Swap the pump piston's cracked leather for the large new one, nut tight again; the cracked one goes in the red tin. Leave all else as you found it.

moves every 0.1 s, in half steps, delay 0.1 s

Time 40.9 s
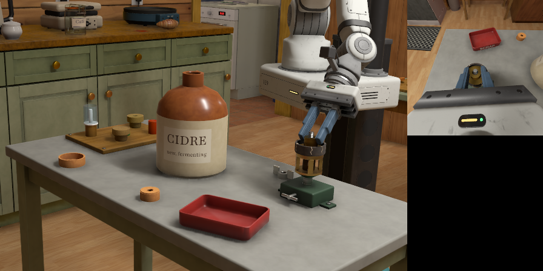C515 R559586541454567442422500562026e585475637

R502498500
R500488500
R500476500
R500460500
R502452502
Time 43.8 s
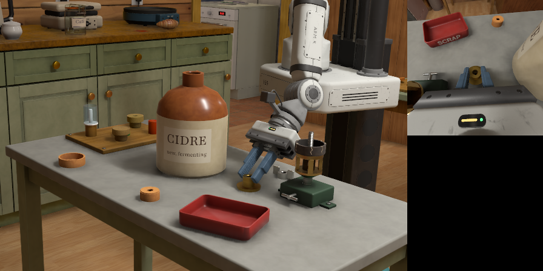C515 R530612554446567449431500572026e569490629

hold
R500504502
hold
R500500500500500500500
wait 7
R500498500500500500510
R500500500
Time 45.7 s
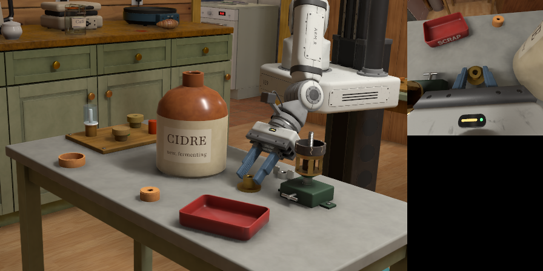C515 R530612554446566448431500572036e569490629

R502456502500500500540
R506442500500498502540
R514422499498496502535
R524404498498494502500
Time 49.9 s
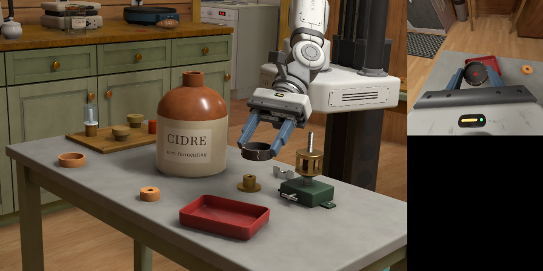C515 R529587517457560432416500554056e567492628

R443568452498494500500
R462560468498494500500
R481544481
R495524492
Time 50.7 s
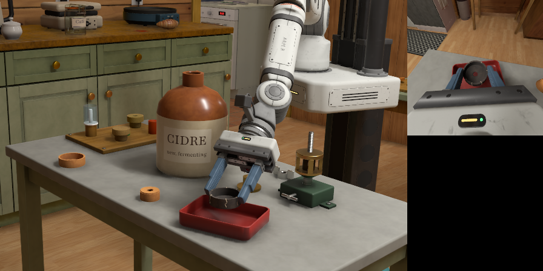C515 R516604506460559430413500550056e559515622

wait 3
R500516506
R499532510
R499544508
R500542504
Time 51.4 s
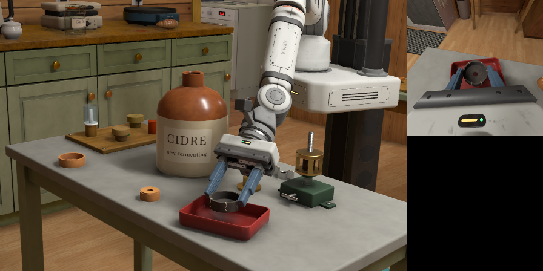C515 R516607508460560430413500550056e558516622

R500532502
R500518500
hold
R500502500
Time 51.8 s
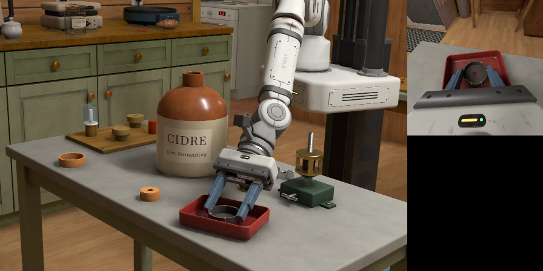C515 R516613508460560430413500550056e558521621

hold
hold
R500502500502500502510
hold
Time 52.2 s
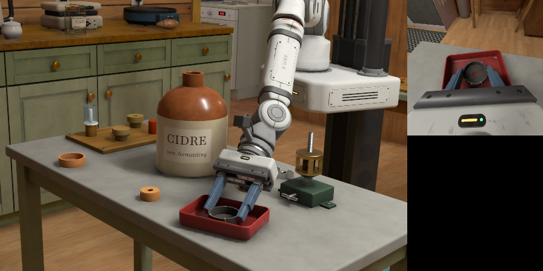C515 R516614508460559430413500550056e558521621

R500502500500500500500
hold
hold
hold
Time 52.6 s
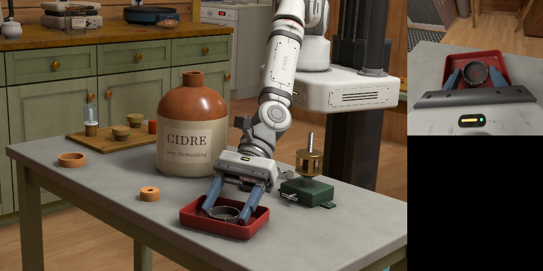C515 R516614508460559430413500550066e558522621

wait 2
R502484500
R502470500
R500456502
R498452506502500500515
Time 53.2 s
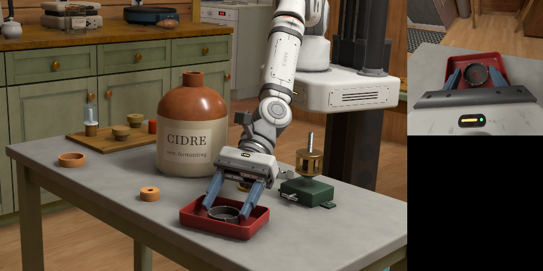C515 R516611508460559430413500550066e558519621

R489442519502502500500
R482434537502506500500
R469424554500510498500
R460416562500512498500
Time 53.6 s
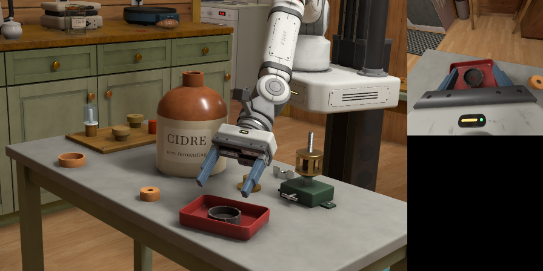C515 R514600511459560431414499551081e558508624

R452416565502512498500
R448418565504512498500
R438426564504512498500
R428434564502512500500
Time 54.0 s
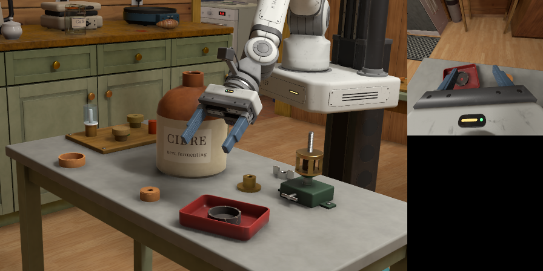C515 R507585522455561435418500557081e555489633

R414452557502514500500
R403468550502514498500
R395488546502512498500
R393498547502510498500
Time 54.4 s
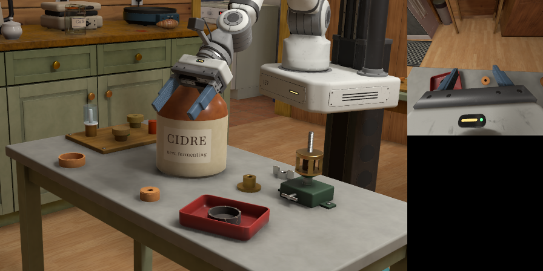C515 R488572536449562441424500565081e549481641

R398504556502512498500
R404506564502512498500
R413508577502512498500
R421508585502510500500
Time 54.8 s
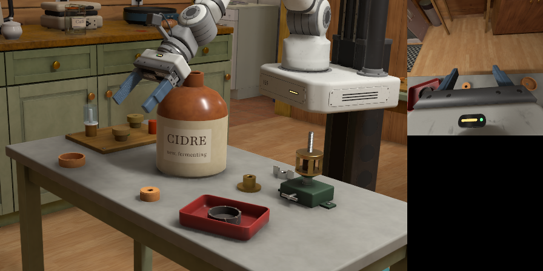C515 R467572547445564446429500571081e540482645

R428518588502512500500
R434532588502512498500
R439550582500512498500
R441560578500512498500
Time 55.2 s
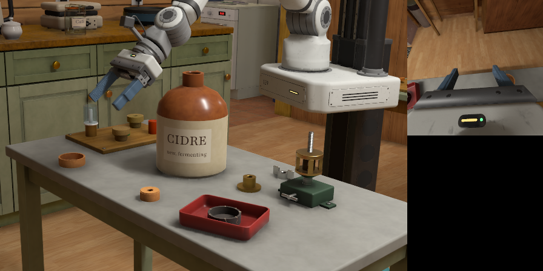C515 R454575562442565450435500576081e532480652

R445572575502512498500
R450578569502510498500
R454580563500510500500
R458576557500510500500
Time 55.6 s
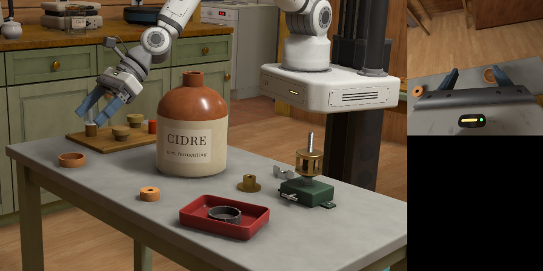C515 R440590580439566456442500581081e523486655

R467562544502508498500
R478544533502506498500
R489522517500504500500
R498508506
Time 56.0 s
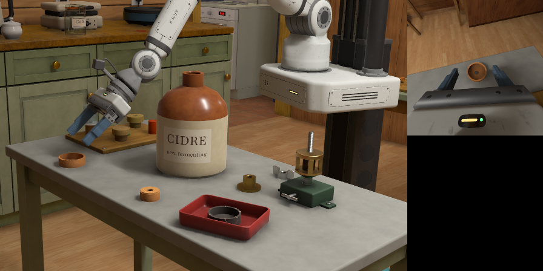C515 R433603590437567461446500584081e517494656

hold
hold
hold
hold
hold
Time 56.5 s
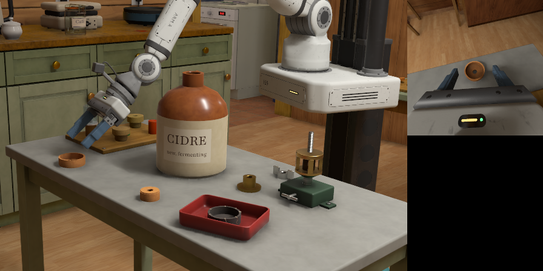C515 R433604591437567461447500585081e516494656

hold
R491510491
R481524485
R479540483
R485544489500500500491
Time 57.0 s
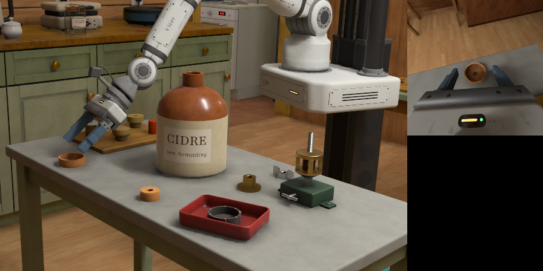C515 R431608589437567461447500585081e515498655

R494536494
R498526498
hold
hold
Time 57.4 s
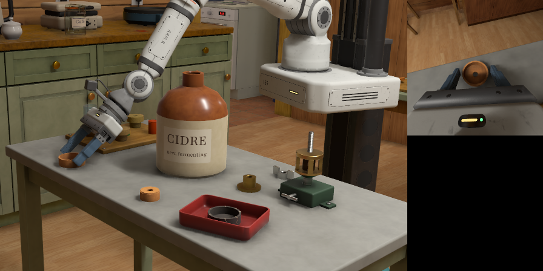C515 R429615587437567461447500585072e513505653

R500498500
R500500500500500500480
R500500500
hold
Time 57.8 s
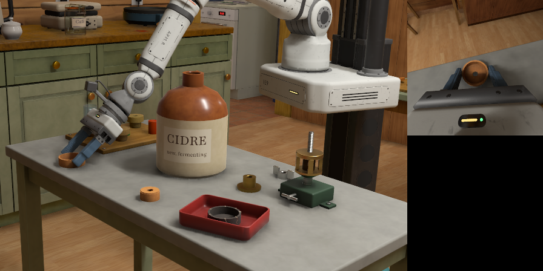C515 R429615587437567461447500585060e513505653

hold
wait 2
R500488500500500500495
R502478500
R510460497500498500500
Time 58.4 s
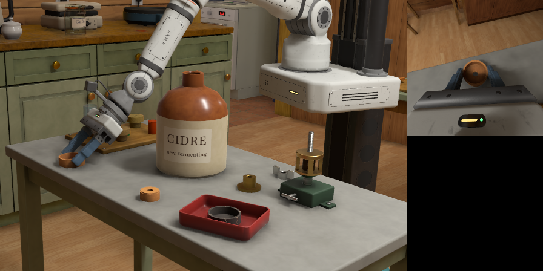C515 R429614587437567461447500585057e513505653

R520448493500496500500
R533424486500496500500
R543410483500494500500
R553400479500494500500
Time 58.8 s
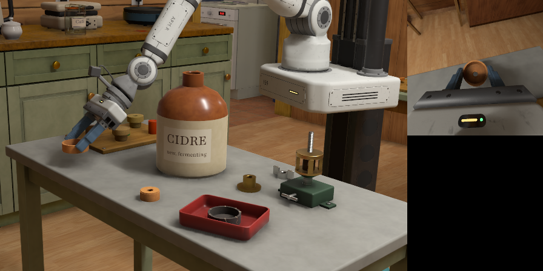C515 R433604586438567460446500584056e517496654

R560402478500494500500
R566406474500492500500
R572412472500492500500
R580418469500492500500
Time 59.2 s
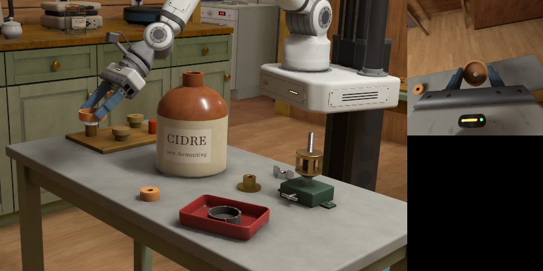C515 R445583581439567456441500581056e527480657

R586426467502494500500
R590436464502494500500
R595444462500492498500
R601454460500492498500
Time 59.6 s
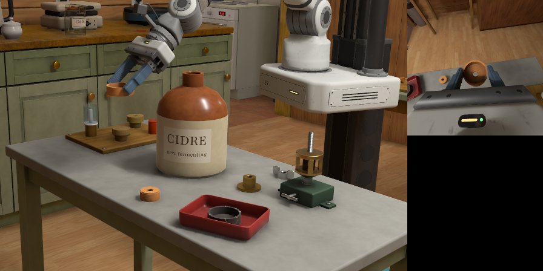C515 R462568574441567454438499578056e539468659

R605462460500492500500
R609472459500494500500
R609476459500494500500
R609482461500494500500
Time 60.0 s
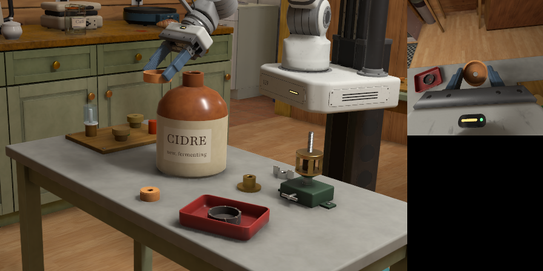C515 R483559565444567451434500575056e551461659

R611486461500492500500
R611494461500492498500
R611500461500492498500
R613508463500494500500
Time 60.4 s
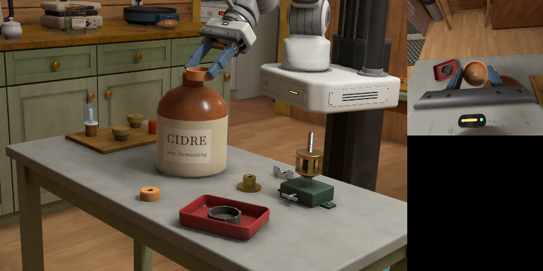C515 R506557557447567448430499571056e562459657

R612516465500494500500
R610524469498492500500
R608532471498492500500
R608542473500492500500
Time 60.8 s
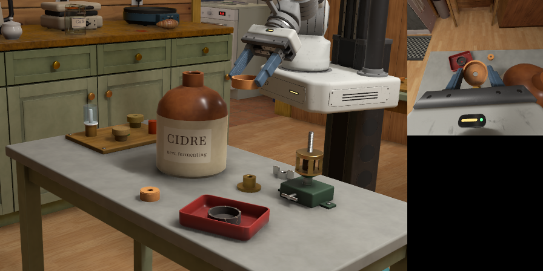C515 R529560550449567446427500568056e572460653

R606548473500494500500
R596552474500494498500
R584552475500494498500
R559548482500494500500
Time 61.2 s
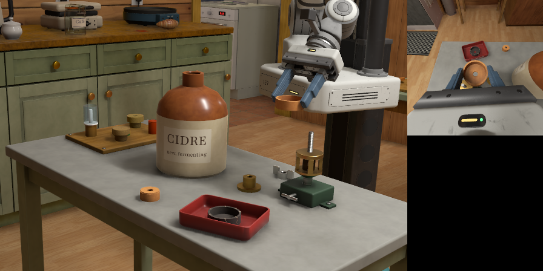C515 R550569544452567443424500565056e581465646

R535536488500496500500
R514520495
hold
hold
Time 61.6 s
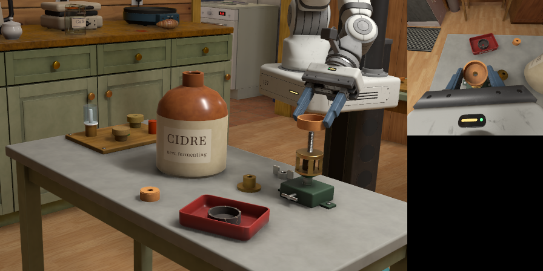C515 R559577542453567442422500563056e585470641

R500498500
hold
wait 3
R500506500
R500512500
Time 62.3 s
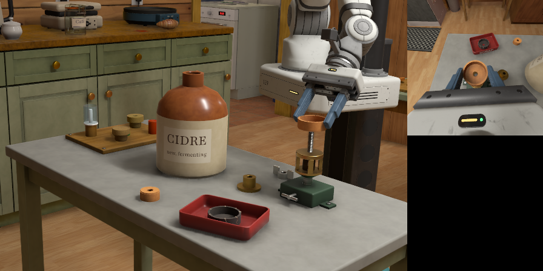C515 R559577541454567442422500563056e585470641

R500518500
R500516500
R500510500
hold
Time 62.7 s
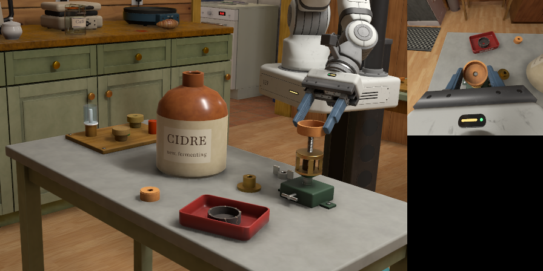C515 R559580541454567442422500563056e585472640

hold
hold
R500512500
R500524500
R500536500
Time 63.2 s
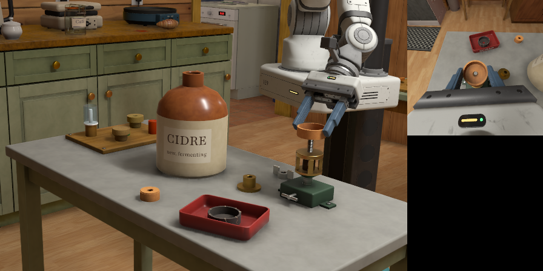C515 R559582541454567442422500563056e585473639

R500536500
R500530500
R500520500
R500512500
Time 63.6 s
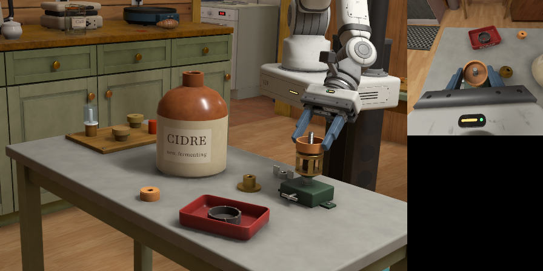C515 R559588541453567442422500563056e585477636

R500506500
hold
hold
R500502500500500500513
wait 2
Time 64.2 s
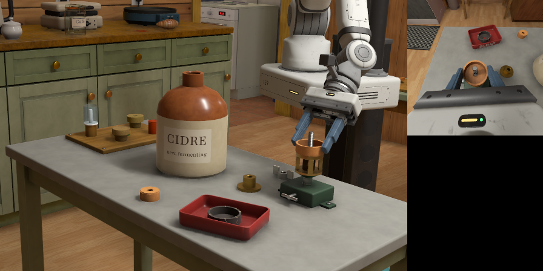C515 R559590541453567442422500563056e585478635

hold
hold
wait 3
R509492511500500500507
R517480519
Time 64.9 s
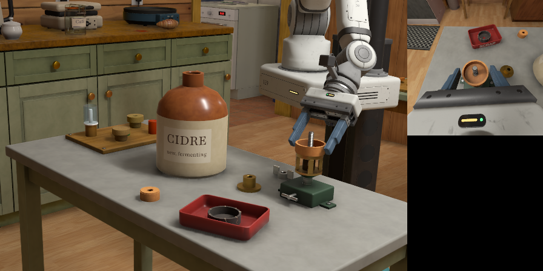C515 R559590541453567442422500563069e585478635

R513462519
R499448510500502500500
R481430509500504500500
R465422516500506500500
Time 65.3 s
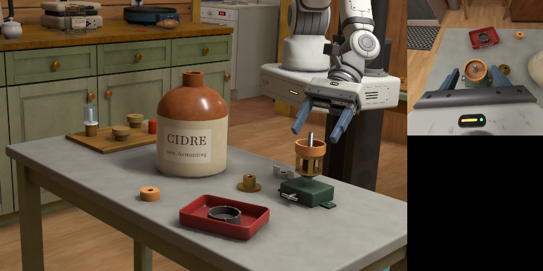C515 R561585544453567442422500563076e586472640

R440448528500508500500
R420488537500508500500
R413532539500508500500
R420556537500506500500
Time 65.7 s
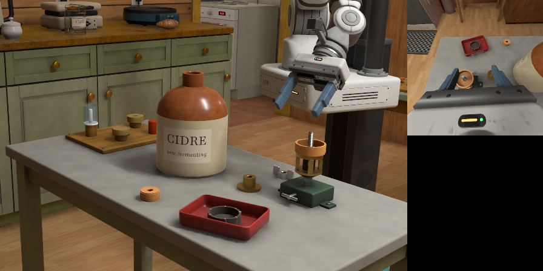C515 R550573549451567445425500567076e581465646

R434578530500506500500
R448590523500506500478
R467594514500506500500
R481588509500504500500
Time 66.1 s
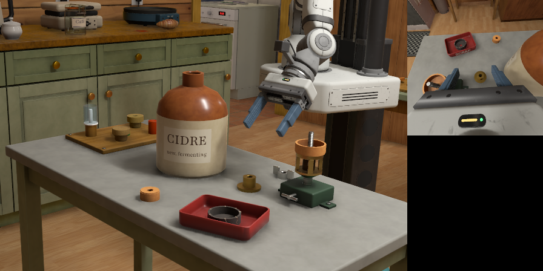C515 R536587556448567447428500570076e573471641

R490570503500504500500
R496548502
R500524502
R502508502
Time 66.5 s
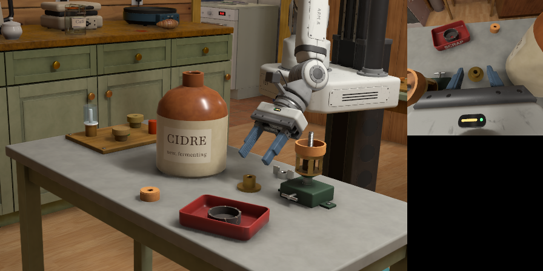C515 R533602557447567448430500572054e571481634

hold
R500500500
hold
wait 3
R493508492500500500487
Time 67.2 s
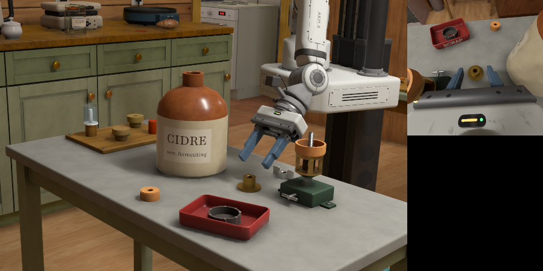C515 R533604557447567449430500572054e571482633

R485520483
R485532483
R491536489
R496530494
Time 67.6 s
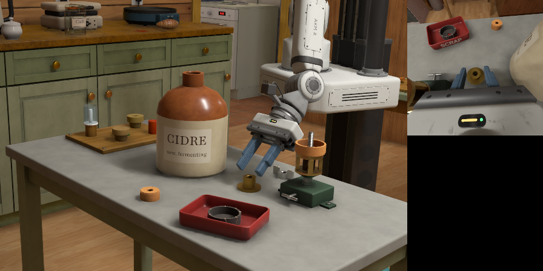C515 R530608555447567449430500572041e569486631

R498522498
hold
hold
hold
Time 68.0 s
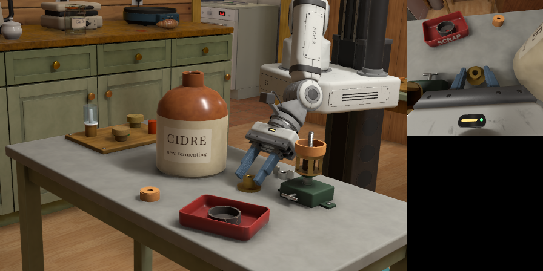C515 R530612554447567449430500572041e569490629

R500500500500500500479
hold
hold
hold
hold
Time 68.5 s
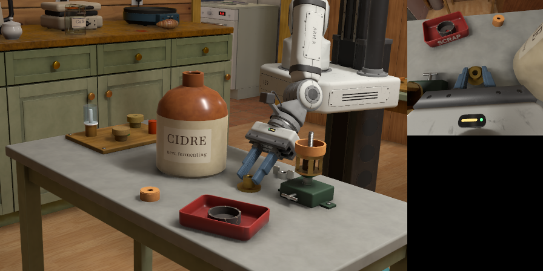C515 R530612554447567449430500572027e569490629

hold
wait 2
R500490500
R500478500
R502462500
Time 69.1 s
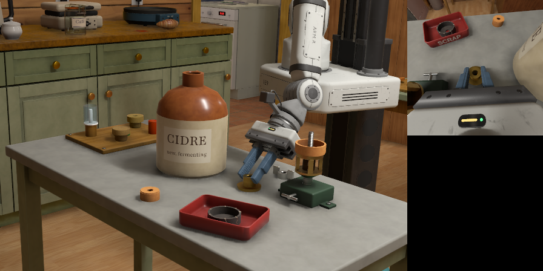C515 R530611554447567449430500572026e569490629

R504450500500498500500
R510428497
R516410495500496502500
R527398490500494502500
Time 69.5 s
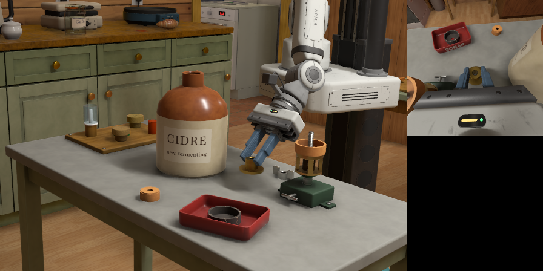C515 R531599554447567448430500571026e570482634

R537400484500494500500
R549406479500494500500
R560414476500494500500
R570422470500494500500
